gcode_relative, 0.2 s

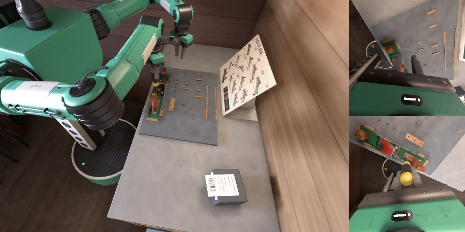R 442 117 221, 0 0 -100, 72 -70 0, 28. L 497 342 194, 0 0 -100, 94 -35 0, 27. Base. Camera 694 -435 716, -15 57 -81, 95 31 4

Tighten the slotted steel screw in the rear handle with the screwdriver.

T1 G91 G1 X-0.1 Y1.7 Z-0.1 A0.3 B0.2 C-23.6 S0.2
